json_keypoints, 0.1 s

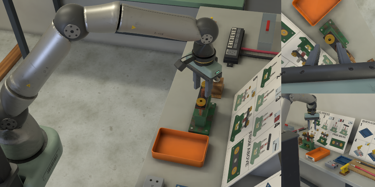R 279 -558 192, 0 0 -100, 57 82 0, 38. Base. Camera -672 -725 1132, 66 26 -70, 29 -95 -8
{"arm": {"points": [279.6, -557.9, 312.1, 262.7, -581.6, 192.1, 295.8, -534.0, 192.0]}, "base": [0.0, 0.0, 0.000]}

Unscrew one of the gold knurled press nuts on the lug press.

{"arm": {"points": [280.7, -555.9, 300.1, 263.9, -579.7, 180.1, 297.0, -532.1, 180.0]}}
